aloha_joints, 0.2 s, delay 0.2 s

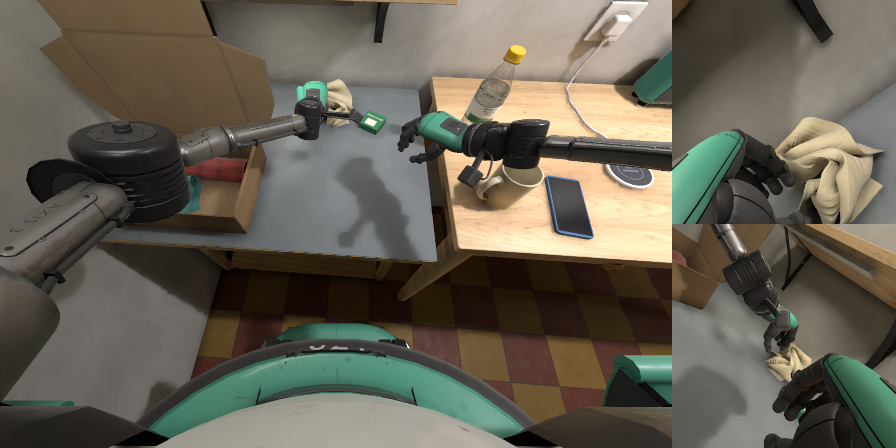R joints 96 64 -120 105 10 1 70, 537 -165 102, 28 28 -92, 65 65 39, 20, tips 15 30 125, 21 64 126, 4 64 125, -13 65 121, -28 67 109. L joints 74 7 -98 44 0 -37 98, 745 42 45, 47 0 -88, -88 0 -47, 25, tips 15 -27 124, 21 -67 126, 4 -67 125, -13 -67 122, -27 -69 110. Torso joints 231. Base. Head 0 55. Camera 129 0 542, 45 0 -89, 0 -100 0
[1.296, 0.127, -1.710, 0.771, 0.008, -0.642, 1.704, 0.26, 0.015, -0.027, 0.124, 0.021, -0.067, 0.126, 0.004, -0.067, 0.125, -0.013, -0.067, 0.122, -0.027, -0.069, 0.110, 1.683, 1.110, -2.097, 1.827, 0.172, 0.019, 1.221, 0.21, 0.015, 0.030, 0.125, 0.021, 0.064, 0.126, 0.004, 0.064, 0.125, -0.013, 0.065, 0.121, -0.028, 0.067, 0.109, 0.231, 0.000, 0.000, 0.000, 0.001, 0.959]

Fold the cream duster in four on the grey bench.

[1.290, 0.068, -1.705, 0.656, 0.062, -0.583, 1.653, 0.26, 0.015, -0.027, 0.124, 0.021, -0.066, 0.125, 0.004, -0.067, 0.125, -0.013, -0.068, 0.122, -0.027, -0.069, 0.110, 1.683, 1.110, -2.097, 1.827, 0.172, 0.019, 1.221, 0.21, 0.015, 0.030, 0.125, 0.021, 0.065, 0.125, 0.004, 0.065, 0.125, -0.013, 0.064, 0.122, -0.027, 0.067, 0.109, 0.231, 0.000, 0.000, 0.000, 0.001, 0.959]
